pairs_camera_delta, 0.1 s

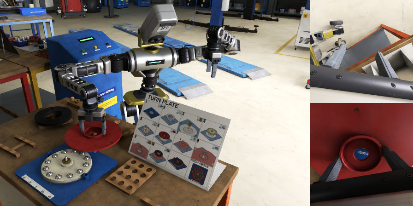R -294 135 1271, -1 89 46, 99 7 -12, 94. L 292 -159 1379, -1 89 45, 12 45 -88, 70. Base. Camera 793, 1 -89 -45

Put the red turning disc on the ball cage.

R: position x=-27 y=+11 z=-48 rotation rx=-0.7 ry=-0.5 rz=-0.1 grip=-10 | L: position x=+0 y=+0 z=+1 | base forward=+0 left=+0 turn_left=+0.0
